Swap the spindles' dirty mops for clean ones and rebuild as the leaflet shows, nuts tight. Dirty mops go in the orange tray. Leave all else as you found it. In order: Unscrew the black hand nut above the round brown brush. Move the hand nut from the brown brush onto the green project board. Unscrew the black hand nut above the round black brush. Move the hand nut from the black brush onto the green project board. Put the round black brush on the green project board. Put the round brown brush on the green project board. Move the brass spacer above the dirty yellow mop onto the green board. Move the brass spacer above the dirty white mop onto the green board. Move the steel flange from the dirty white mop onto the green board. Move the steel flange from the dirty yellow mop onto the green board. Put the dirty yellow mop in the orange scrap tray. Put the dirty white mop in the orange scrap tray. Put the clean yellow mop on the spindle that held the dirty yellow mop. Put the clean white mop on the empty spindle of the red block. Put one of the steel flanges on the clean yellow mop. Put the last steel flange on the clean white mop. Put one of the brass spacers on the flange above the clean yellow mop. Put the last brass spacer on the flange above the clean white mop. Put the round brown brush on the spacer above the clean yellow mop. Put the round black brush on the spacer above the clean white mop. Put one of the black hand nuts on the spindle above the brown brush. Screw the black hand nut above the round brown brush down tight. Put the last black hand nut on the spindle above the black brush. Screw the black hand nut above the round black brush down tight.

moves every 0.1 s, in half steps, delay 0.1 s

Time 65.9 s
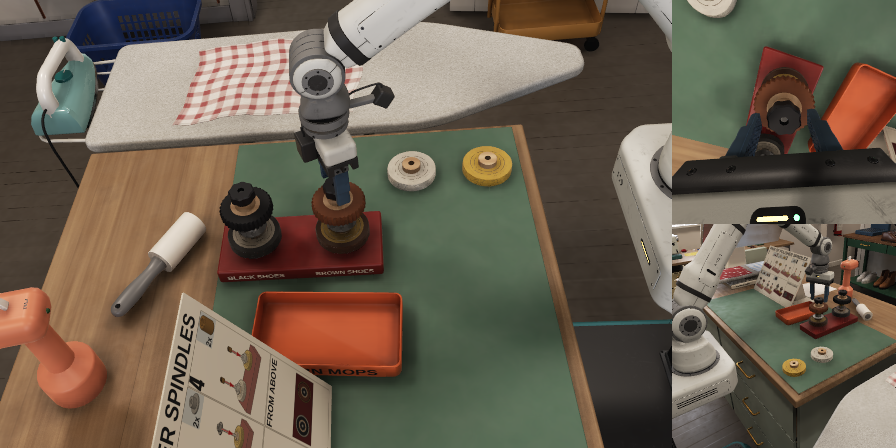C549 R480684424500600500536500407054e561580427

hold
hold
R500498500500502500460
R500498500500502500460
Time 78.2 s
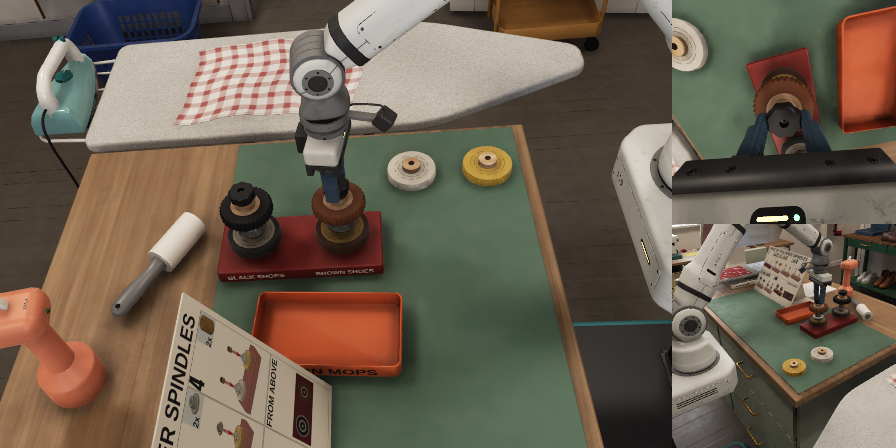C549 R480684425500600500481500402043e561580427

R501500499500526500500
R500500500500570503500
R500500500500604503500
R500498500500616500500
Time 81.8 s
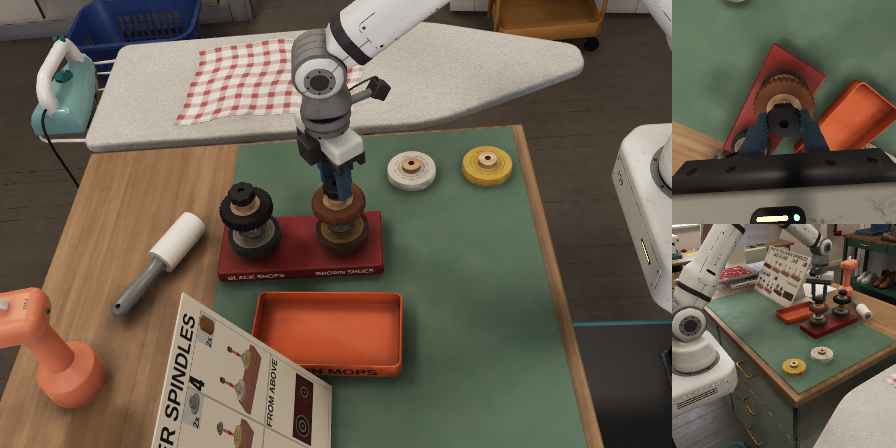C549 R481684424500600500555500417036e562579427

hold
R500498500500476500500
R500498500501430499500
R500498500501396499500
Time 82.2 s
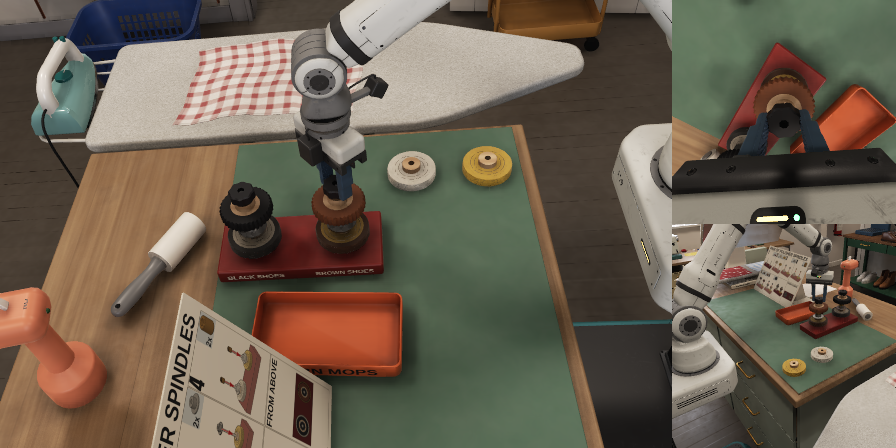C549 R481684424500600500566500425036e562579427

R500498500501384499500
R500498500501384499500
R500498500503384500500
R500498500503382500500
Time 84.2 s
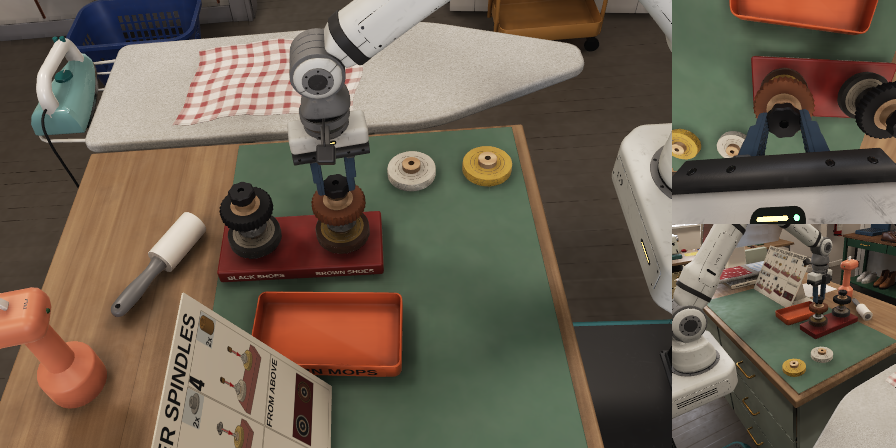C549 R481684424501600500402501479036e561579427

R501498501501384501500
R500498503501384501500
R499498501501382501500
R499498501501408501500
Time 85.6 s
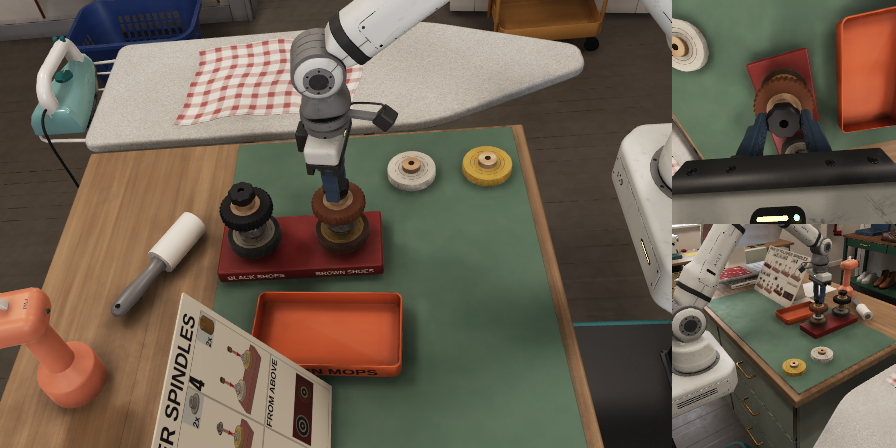C549 R481683424500600500481500402044e562579427

R500500500500500500500
hold
R501500501500526500500
R501500501500572500500
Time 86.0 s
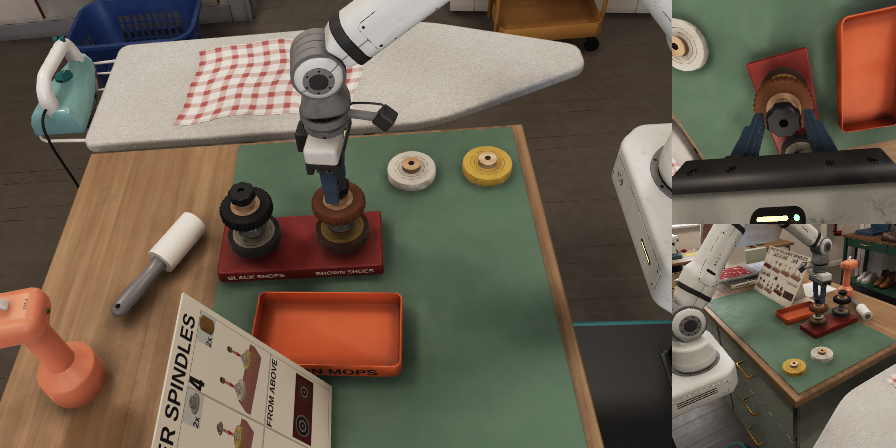C549 R481683424500600500479500402047e562579427

R500500500499606501500
R500500500499616501500
R500500500500618500500
R500500500500618500500
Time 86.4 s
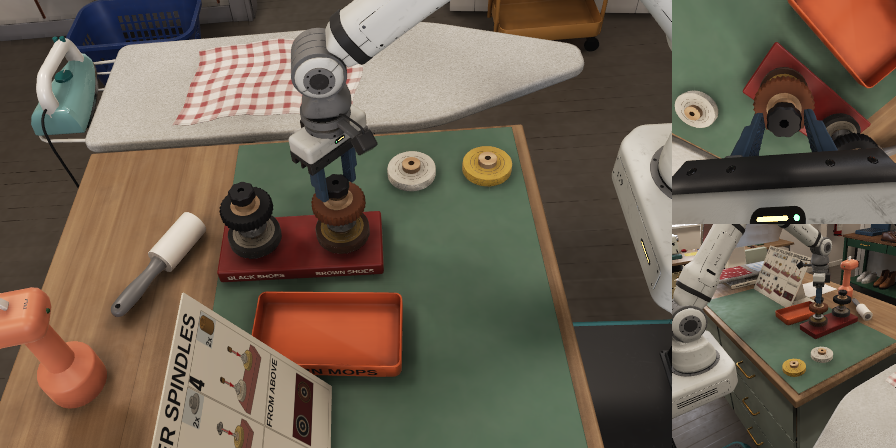C549 R481684424500600500419500442047e562579427

R500500500500618500500
R500500500499618501500
R500498500499620501500
R501498501500620500500
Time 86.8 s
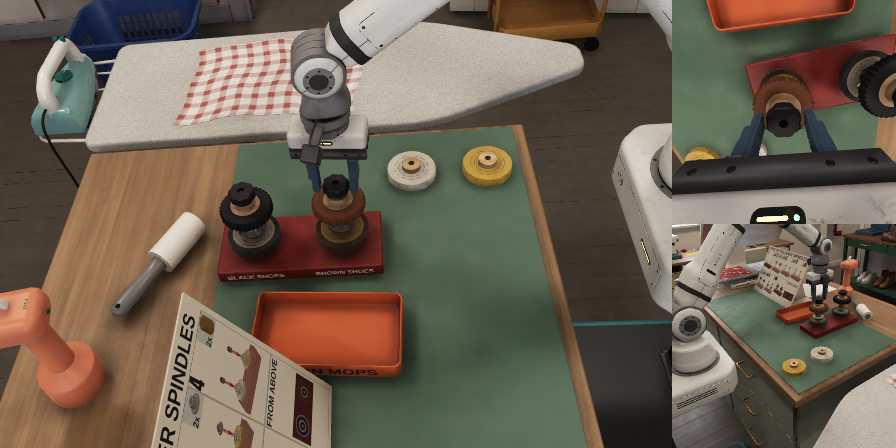C549 R480684424500600500403500523047e562579427

R500498500500618500500
R501500499500618500500
R501500499499618501500
R500500500499618501500
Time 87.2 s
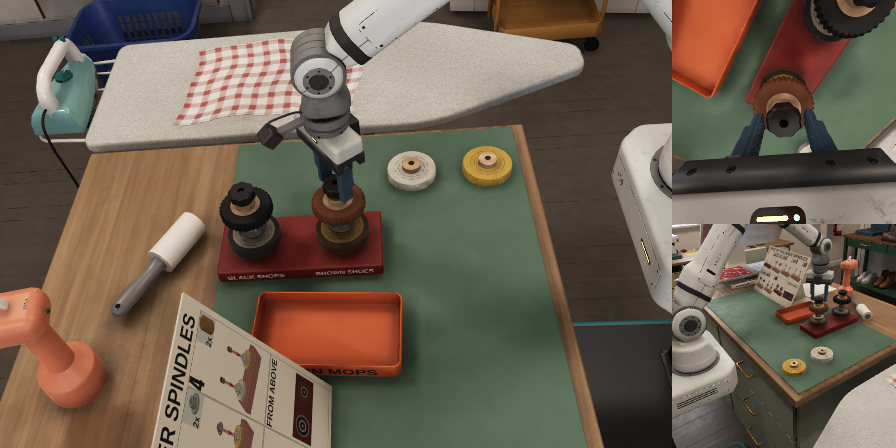C549 R481683424500600500454500589047e562579427

R500500500499618501500
R500500500500618500500
R500500500500620500500
R500498500499620501500
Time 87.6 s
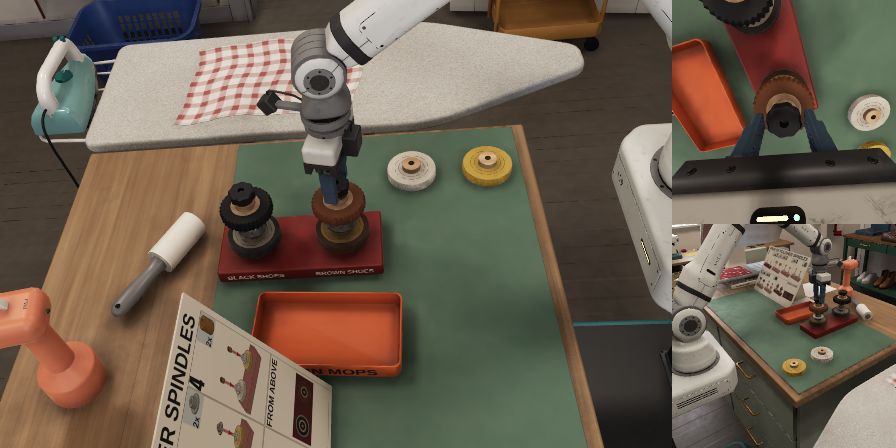C549 R481684424500600500537500593047e562579427

R501500501499618501500
R501500501499618501500
R500500500499618501500
R500498500499618501500
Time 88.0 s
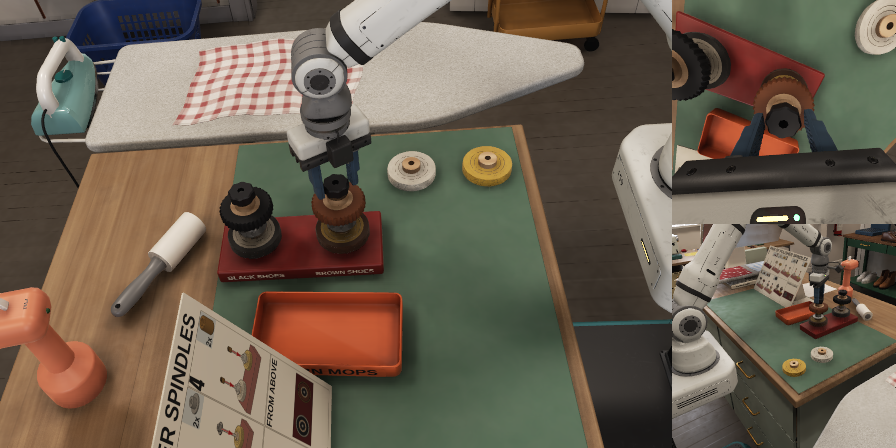C549 R481684425500600500595500533047e562579427

R500498500500594500500
R500500500500548500500
hold
hold
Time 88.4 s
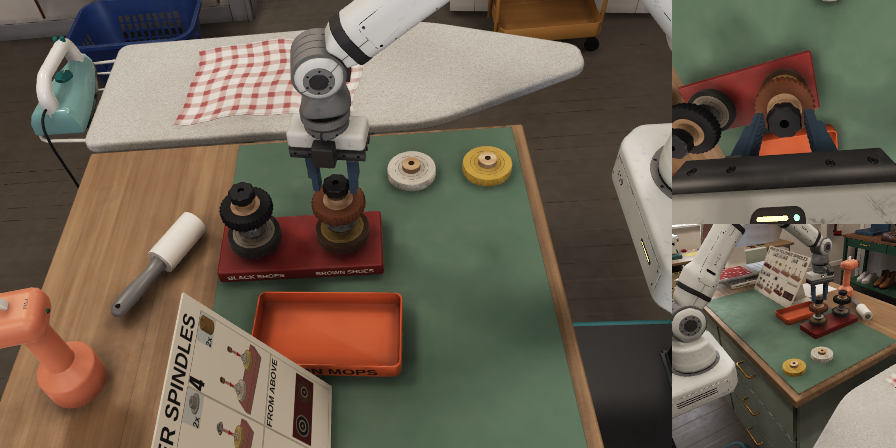C549 R480684424500600500598500480047e562579427

hold
R500498500500500500460
R500498500500500500460
R500500500500500500460
hold
R501500499500500500462
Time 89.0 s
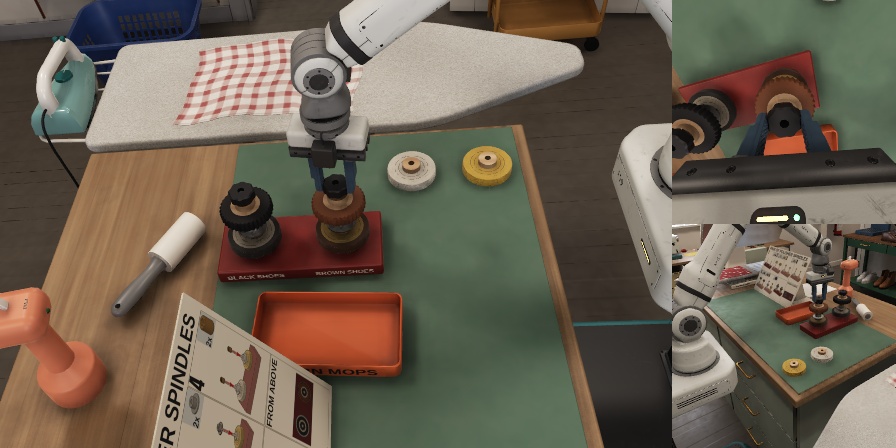C549 R481683424500600500598500480037e562579427

R500500500
R500500500500474500500
R500500500500428500500
R500500500500394500500
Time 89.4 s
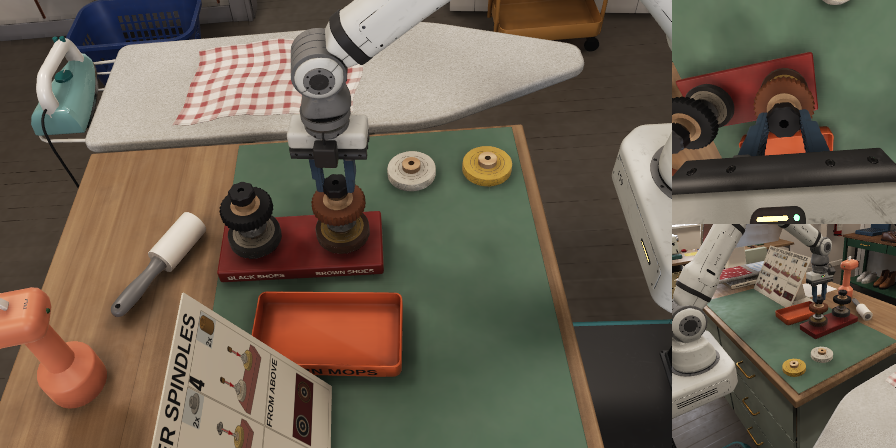C549 R481683424500600500600500493036e562579427

R500500500501384499500
R500500500501382499500
R500500500501382499500
R500500500501382499500
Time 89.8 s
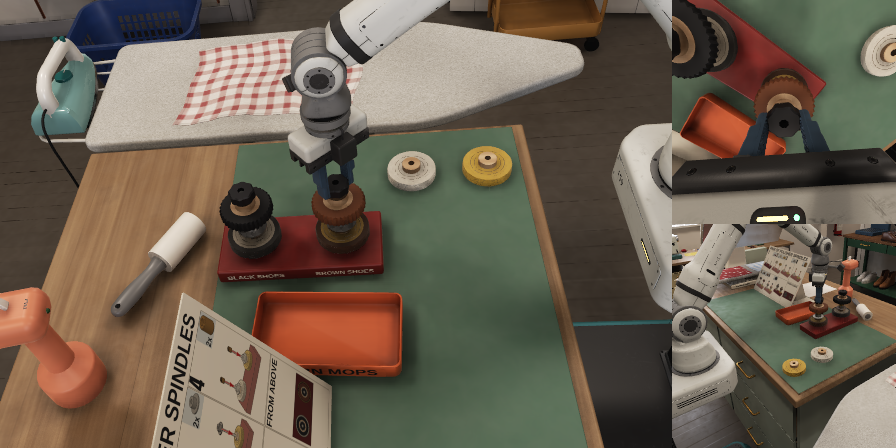C549 R481683424500600500572501570036e562579427

R501500501501382499500
R501500501503380500500
R501500501503380500500
R501500501503382500500
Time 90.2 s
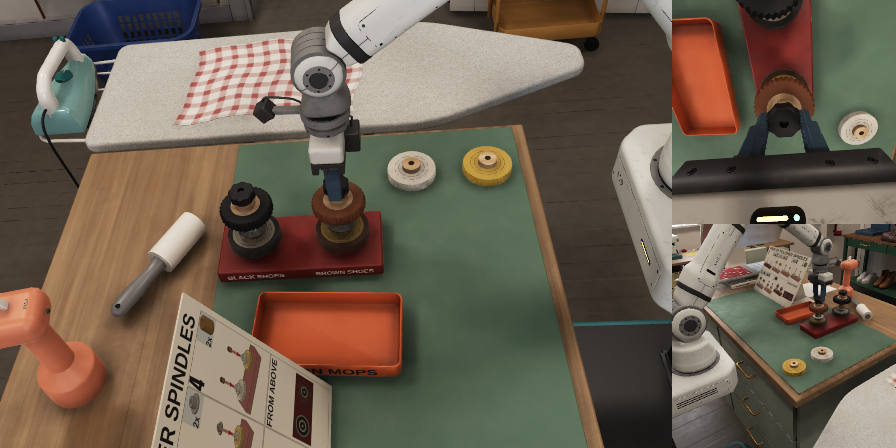C549 R481683424500600499494501600036e562579427

R501500501503382500500
R501500501503380500500
R501500501503380500500
R501500501504382502500
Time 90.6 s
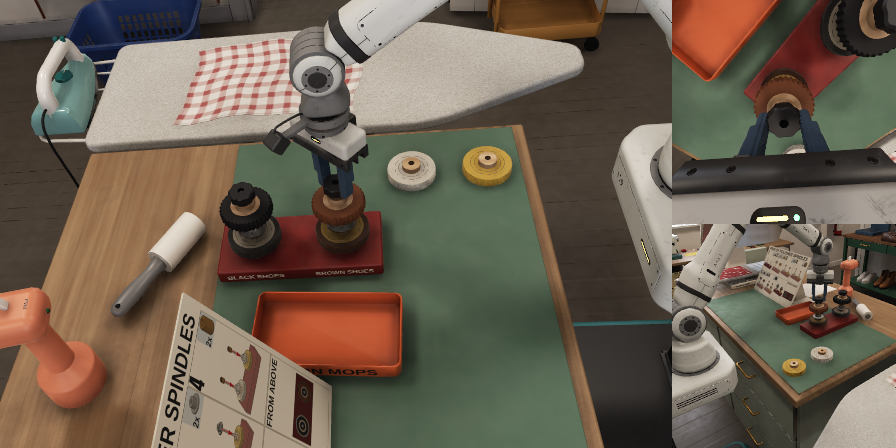C549 R481683424500600499421501561036e562579427

R501500501503382503500
R501500501503382503500
R501500501503380503500
R501500501501380501500
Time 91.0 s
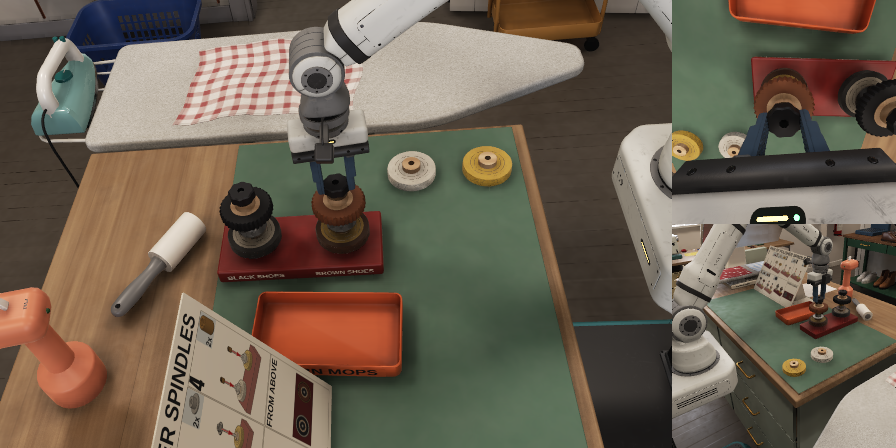C549 R481683424501600499402501481036e561579427

R501500501501382501500
R500500500501382501500
R500500500501382501500
R500500500501406501500
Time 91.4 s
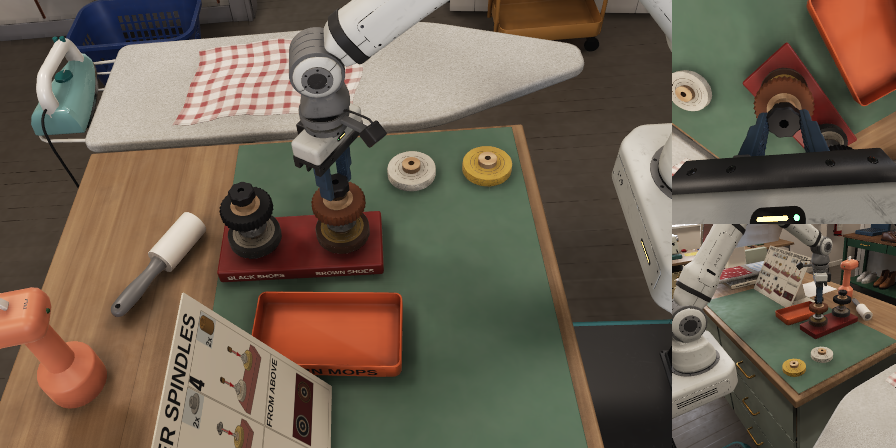C549 R481683424501600500451500413036e561579427

R500500500501452501500
hold
hold
R500500500500500503511
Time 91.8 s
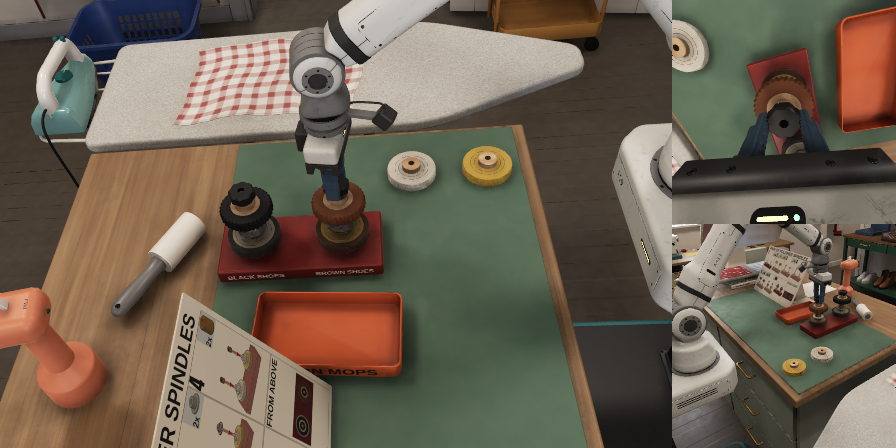C549 R481683424501600500480500402036e562579427

hold
hold
hold
R500498500500508500500
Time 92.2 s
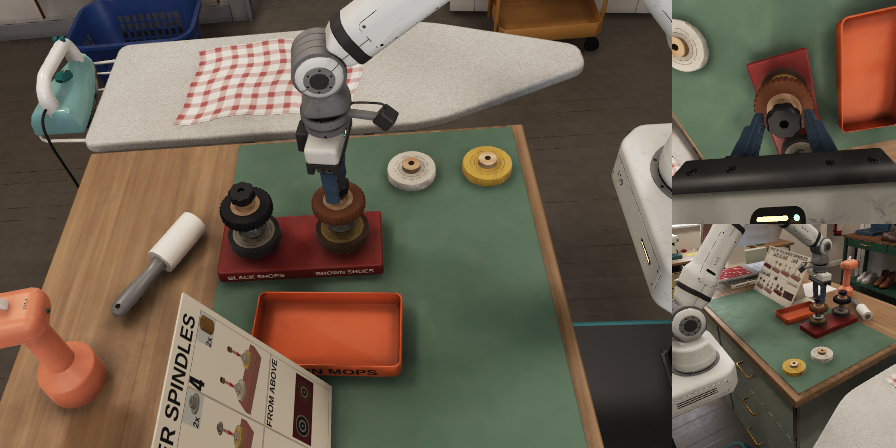C549 R481683424500600500480500402047e562579427

R500498500500548500500
R500500500500590500500
R500500500500614500500
R500500500499618501500
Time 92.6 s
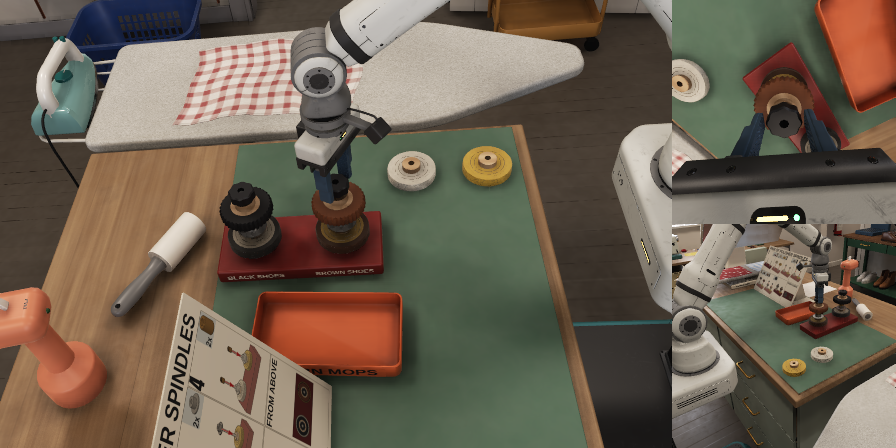C549 R481683424500600500441500419047e562579427

R500500500499618501500
R501500501500618500500
R500498500500620500500
R500500500500620500500
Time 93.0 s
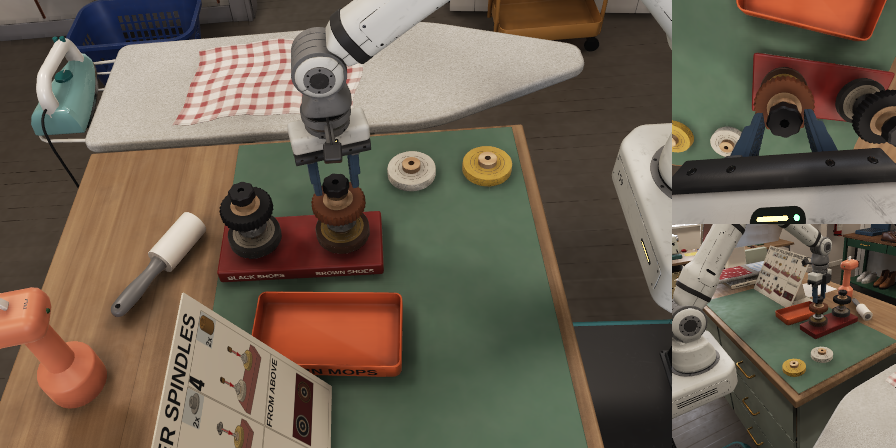C549 R481683424500600500400500491047e562579427

R500500500500618500500
R500500500499618501500
R500498500499618501500
R501498501500618500500
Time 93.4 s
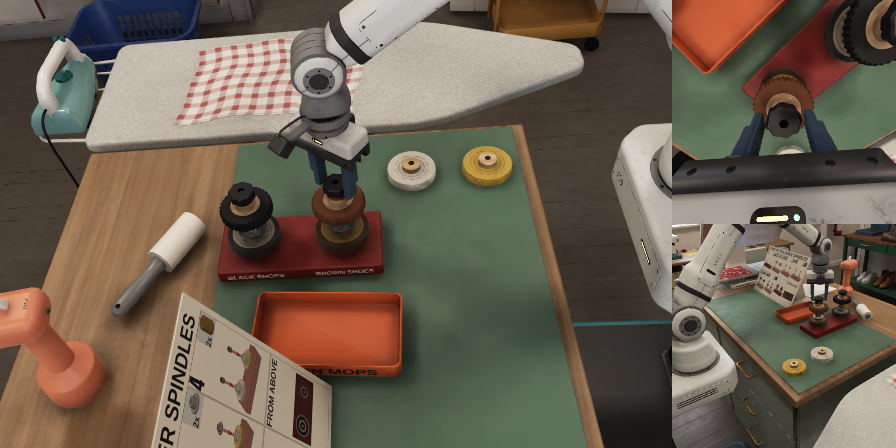C549 R481683424500600500428500570047e562579427

R500500500500618500500
R500500500499618501500
R500500500499618501500
R501498501499620501500
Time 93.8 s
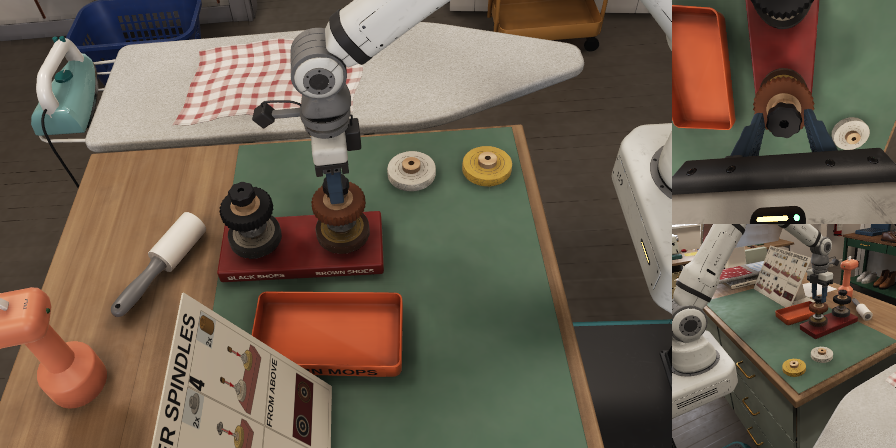C549 R481683424500600500506500600047e562579427

R500500500500620500500
R500500500500618500500
R500500500499618501500
R500500500499618501500
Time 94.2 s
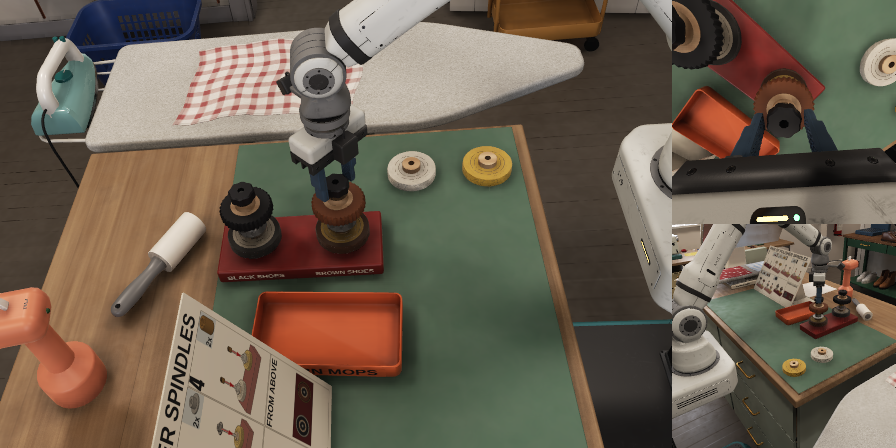C549 R481683424500600500579500561047e562579427

R500498500499618501500
R500500500500610500500
R501500499500572500500
hold
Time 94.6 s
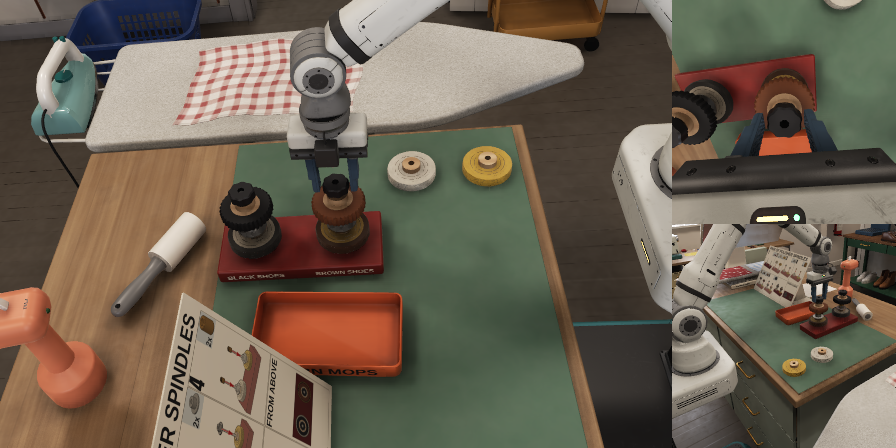C549 R481683425500600500599500485047e562579427

hold
hold
R500498500500500500460
R500498500500500500460
R501500501500500500460
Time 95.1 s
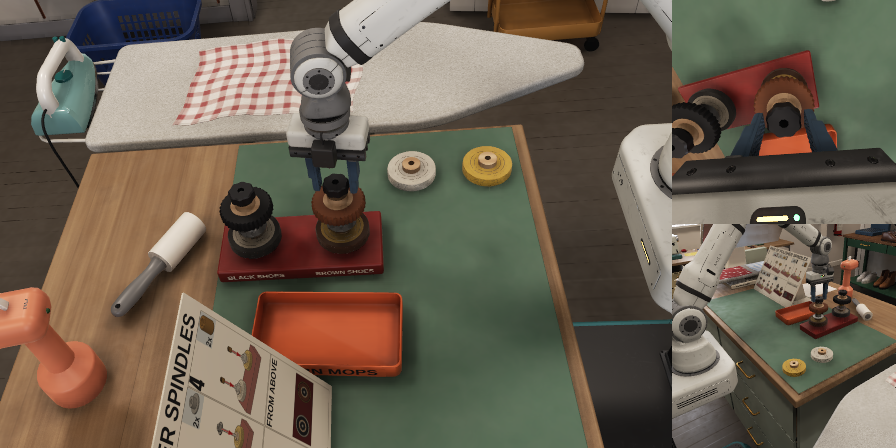C549 R481683424500600500598500480047e562579427

R501500501500500500460
R500500500500500500463
hold
R500500500500474500500
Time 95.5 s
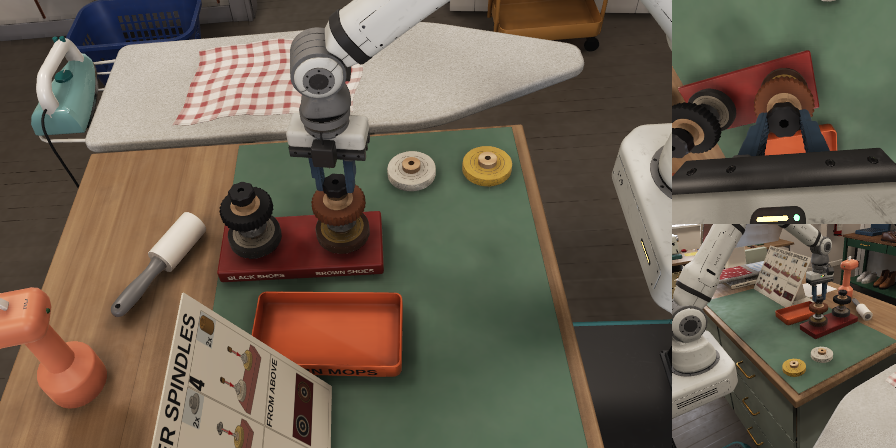C549 R481683424500600500598500480036e562579427

R500500500500430500500
R500498500500396500500
R500498500500384500500
R500498500500382500500
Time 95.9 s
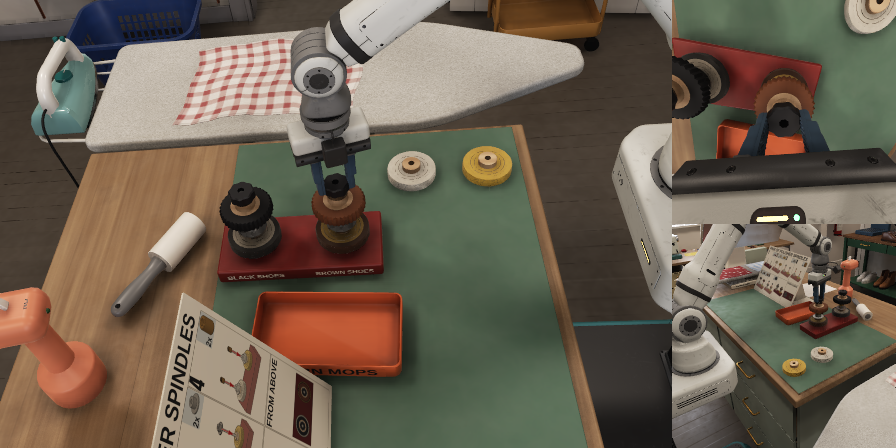C549 R481683424500600500594500533036e562579427

R500498500501382499500
R500498500501382499500
R501496501501382499500
R501496501501382499500
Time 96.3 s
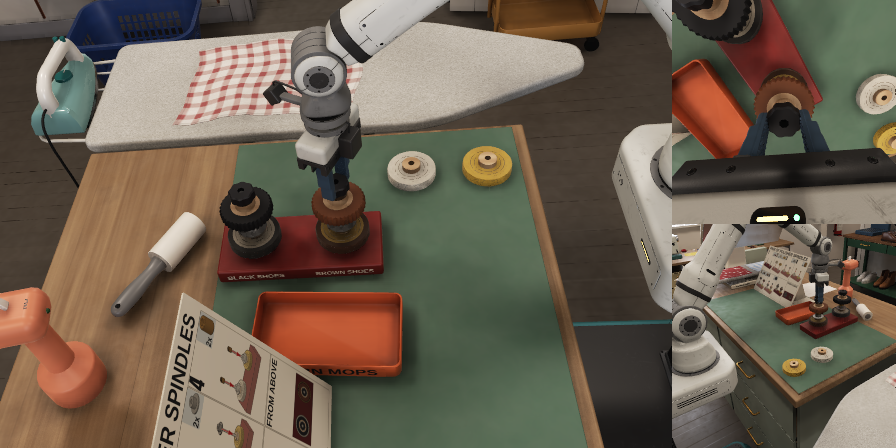C549 R481683424500600499537501593036e562579427

R500496500503382500500
R500496500503382500500
R500496500503382500500
R500494500503382500500
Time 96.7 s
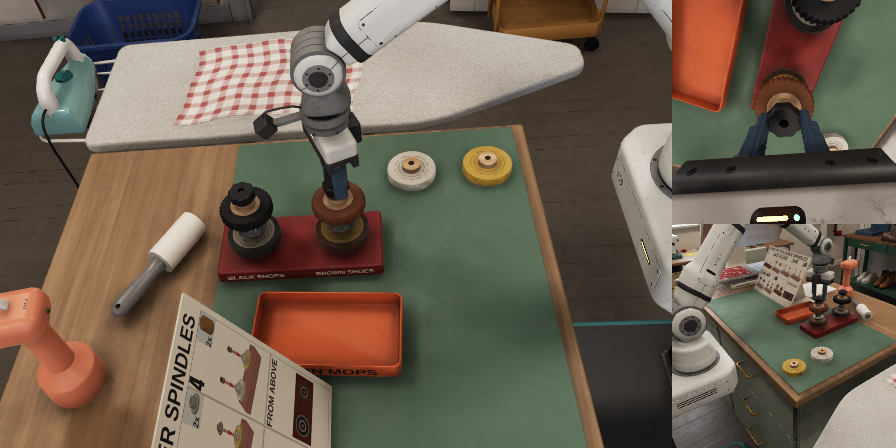C549 R481683424500600499455501589036e562579427

R500494500503382500500
R500494500504382502500
R500494500504382502500
R500494500503382503500
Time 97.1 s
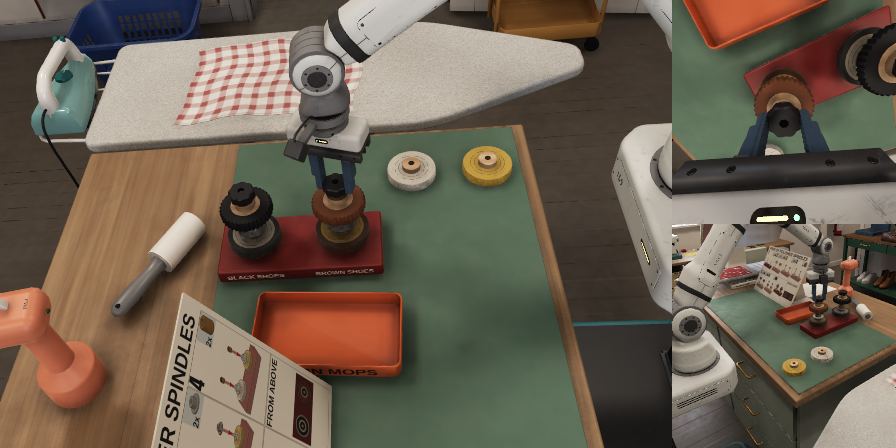C549 R481683424501600499403501525036e562579427

R500492500501382501500
R500492500503382503500
R500492500501382501500
R501492501501384501500
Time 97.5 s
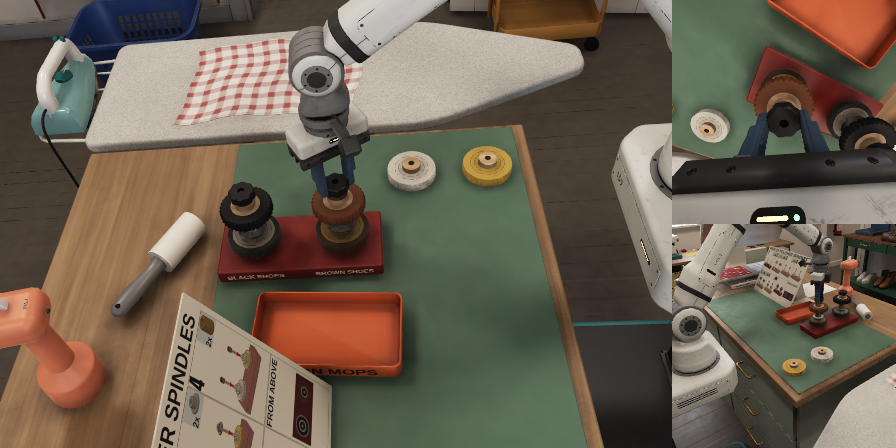C549 R481682424500600500418500443036e562579427

R501498501500384500500
R501502501500408500500
R500500500500452500500
hold
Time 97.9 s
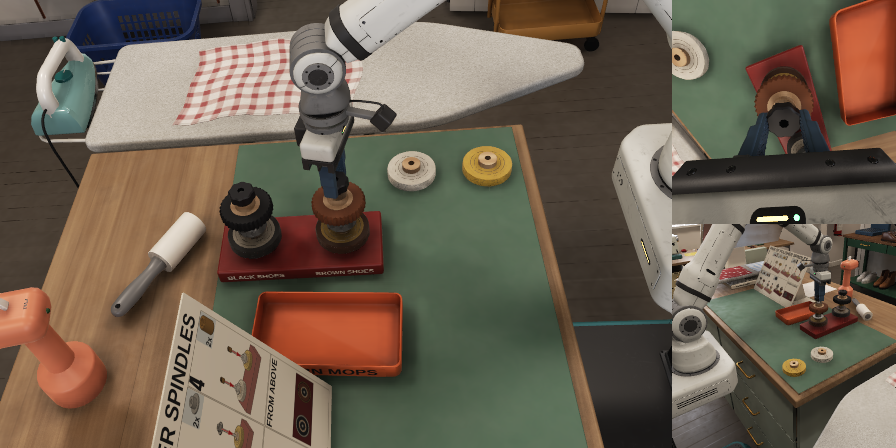C549 R481682425500600500475500403036e562579427

hold
hold
hold
R504478499
R507458496500506500500
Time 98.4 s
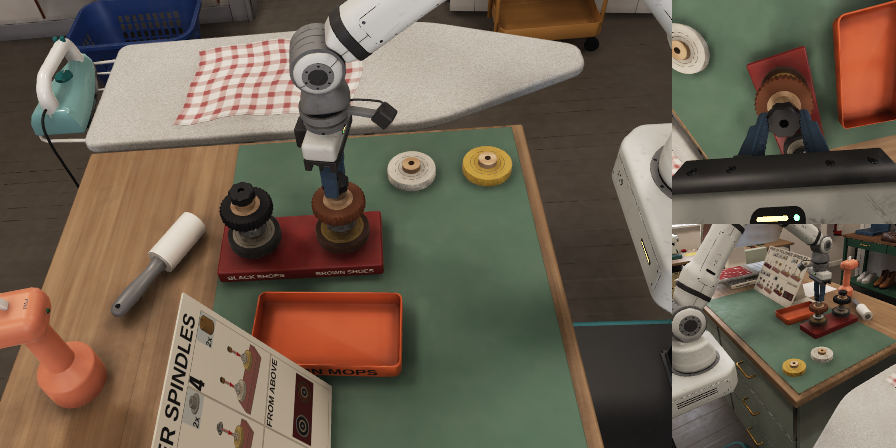C549 R481682424500600500477500403036e562579427

R518458484500532500500
R530474470500562500500
R539492460500584500500
R543502456500594500500
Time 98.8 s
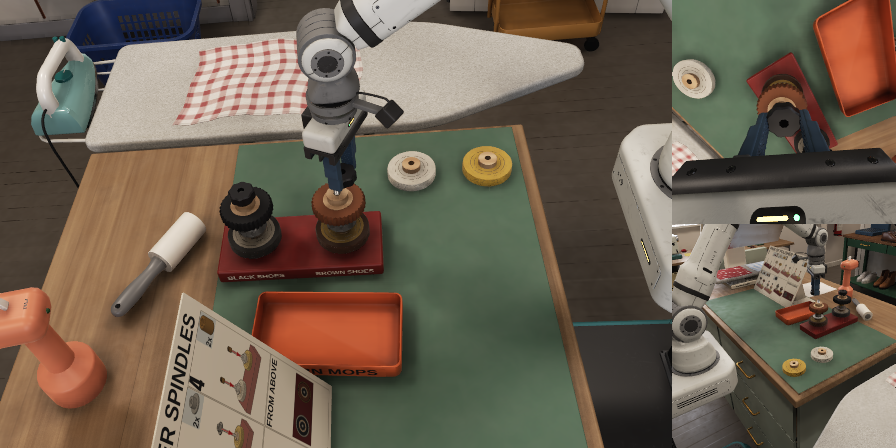C549 R485675420500600500449500414036e567575426

R545514457500600500500
R543522458499600501500
R542532460497600500500
R540540461497600500500
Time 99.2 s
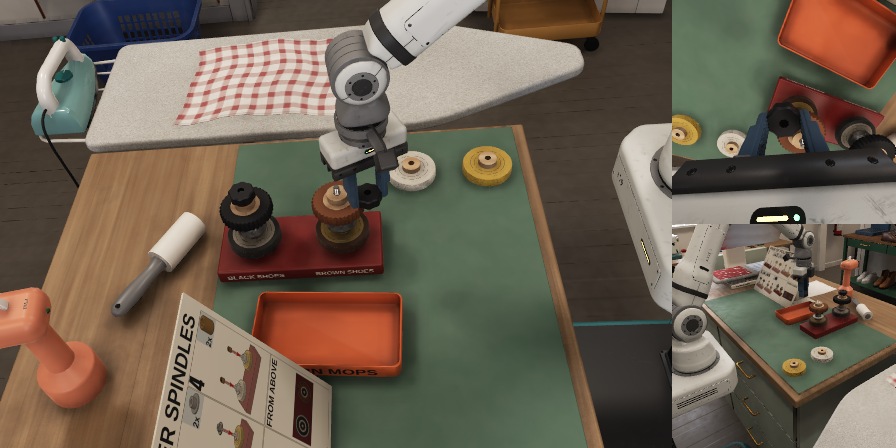C549 R494678411499600500405500468036e573572422

R539546462499600499500
R537548464500600500500
R536550465500600500500
R536550465499602501500
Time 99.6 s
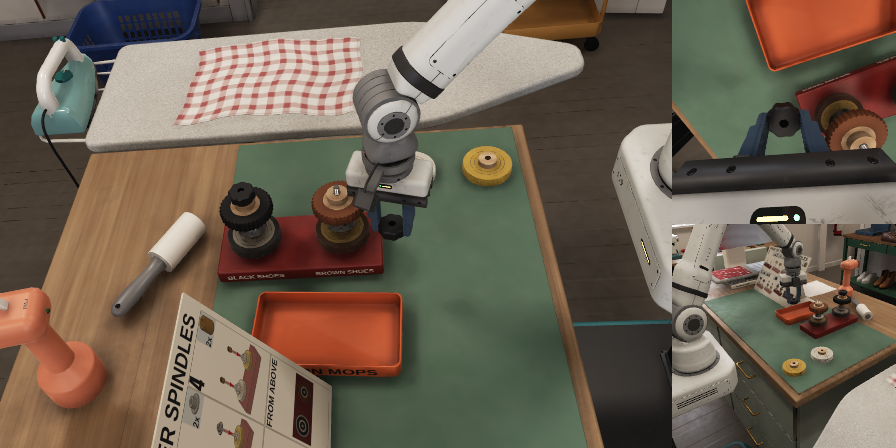C549 R502688403500600500408500539036e574571419

R535548464497602500500
R536548465499600499500
R534550466500600500500
R531552469500596500500
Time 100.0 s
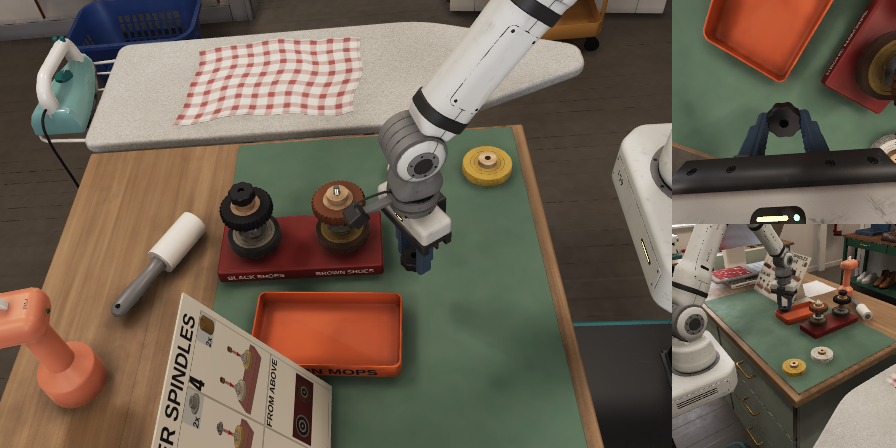C549 R509698396500600500457500590036e572573414

R524560476499574501500
R518570484499548501500
R509572492500522500500
R503564497
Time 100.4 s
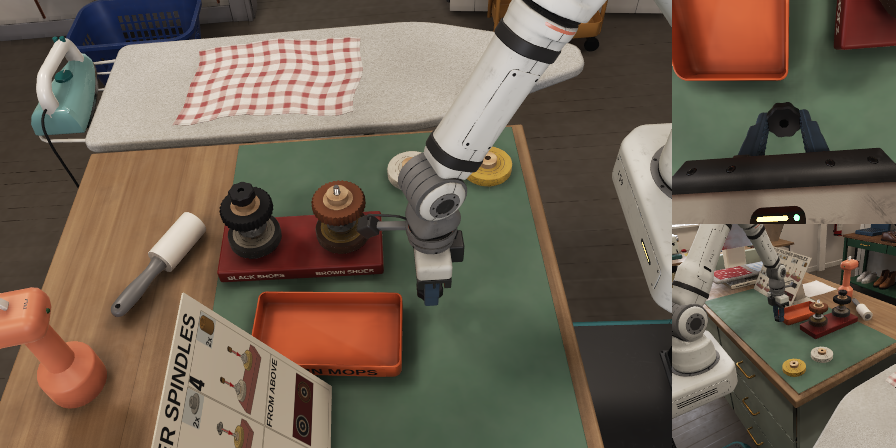C549 R514712392500600500503500600036e567577410

R501548499
R500532500499500501500
R500516500
hold
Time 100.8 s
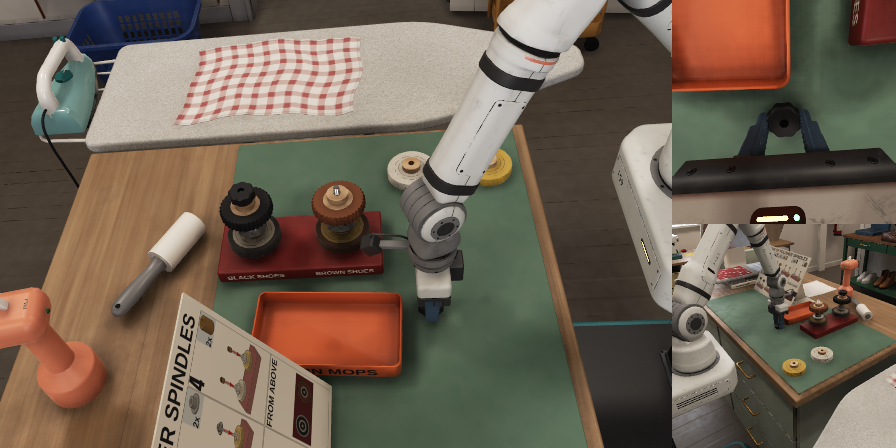C549 R514720391500600500504500600036e561583407

hold
R500502500500500500518
R500498500
R500496500
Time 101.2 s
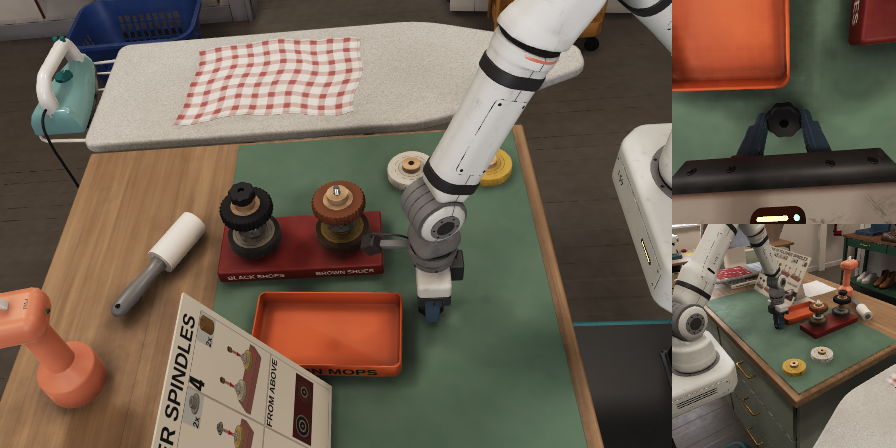C549 R514720391500600500504500600043e561583407

R501490501
R500468500
R494444503500506500500
R474426513500528500500
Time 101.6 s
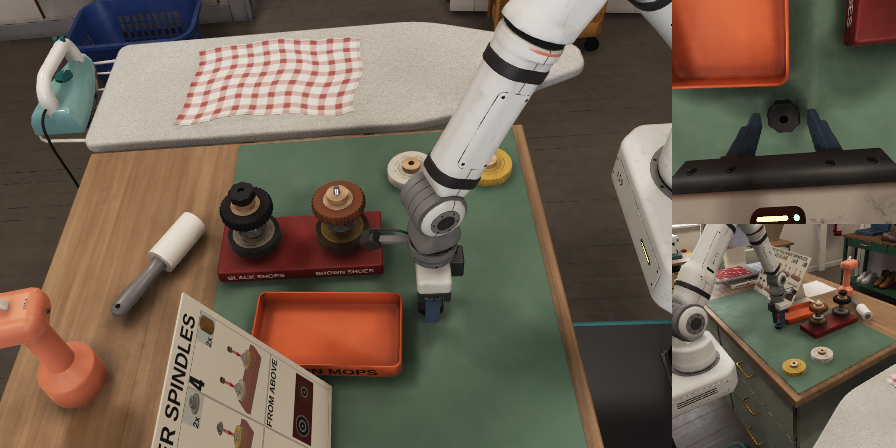C549 R514716391500600500504500600054e563581408

R449420527500556500500
R426426537500578500500
R414436542500590500500
R410442543500594500500
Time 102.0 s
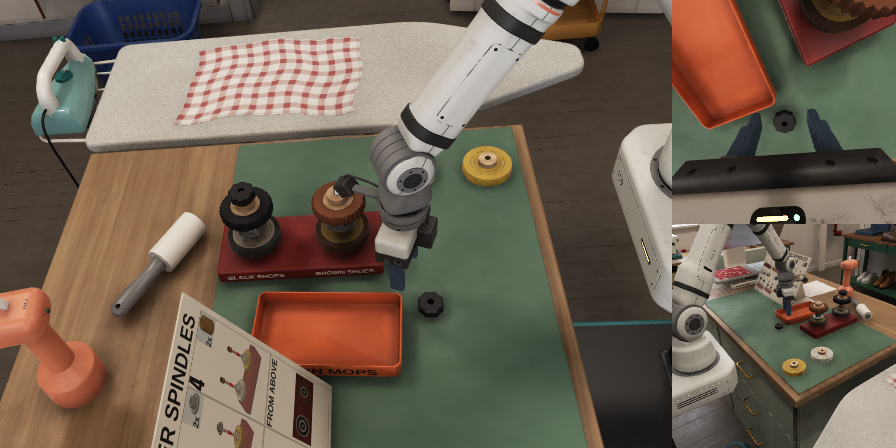C549 R502700397499600500546500589054e567576413

R408442545500594500500
R408440545500596500500
R411442545500596500500
R408442545499596501500
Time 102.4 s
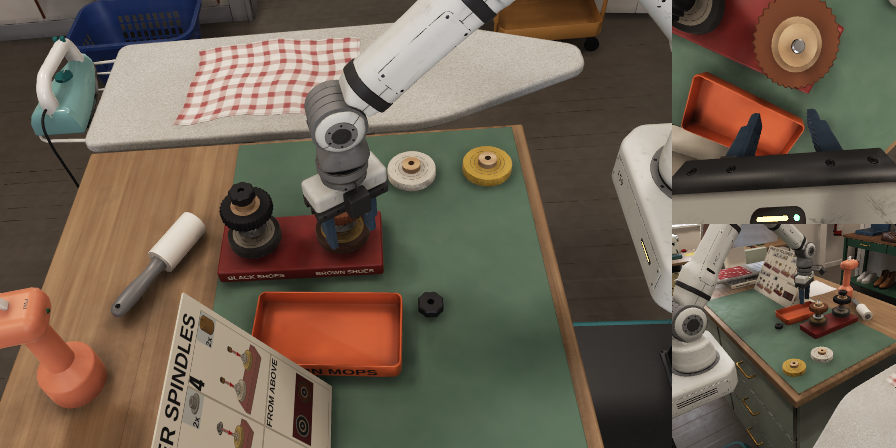C549 R483688406500600500592500539054e562580418

R408446545499596501500
R404454546501598501500
R400466547501598501500
R398482548500598500500
